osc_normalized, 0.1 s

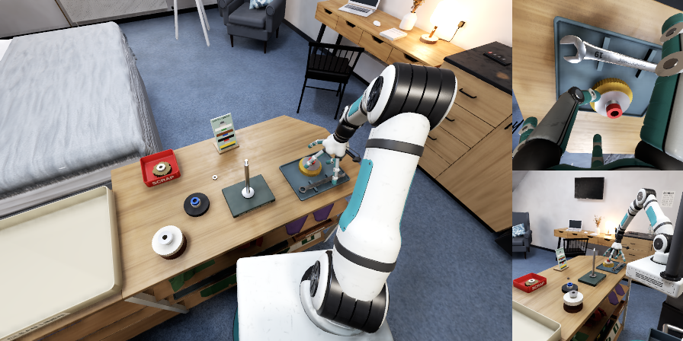R 577 -183 76, 3 9 -100, 36 93 9, 123, tips 0 -6 144, 111 -36 130, 60 81 141, -60 82 141, -110 -35 130. Base. Head -5 54. Camera 16 179 821, 59 -6 -81, -9 -100 0

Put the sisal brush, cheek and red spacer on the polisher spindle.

[0.000, 0.001, -0.006, 0.000, 0.000, 0.000, -0.51, 0.000, 0.000, 0.000, 0.000, 0.000, 0.000, 0.000, 0.000, 0.000, 0.000, 0.000, 0.000, 0.000, 0.000, 0.000, 0.000, 0.000, 0.000, 0.000, 0.000]
